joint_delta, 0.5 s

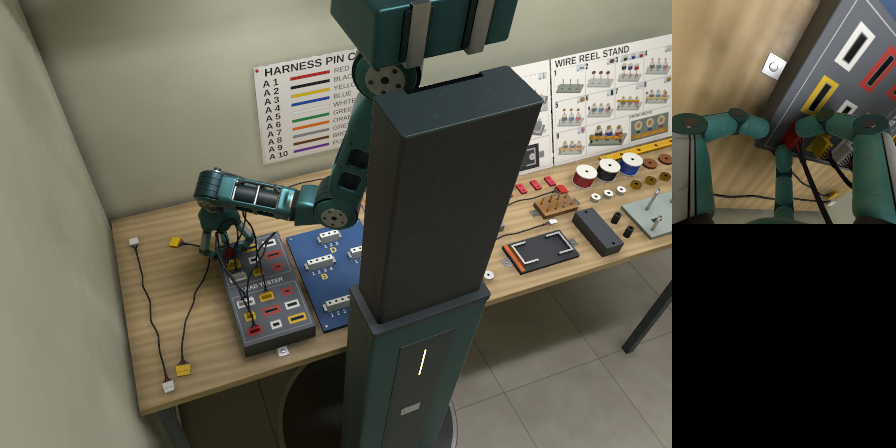R joints -58 7 88 -27 -82 -121, 286 272 822, -19 -4 -98, -98 4 19, 29, tips 0 -26 132, 19 11 135, -17 10 133. Torso joints 775. Base. Camera -630 386 1924, 61 -26 -75, -38 -93 2

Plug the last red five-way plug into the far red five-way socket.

R484490505474510521488t500498505i486492487m509494492 B500500500
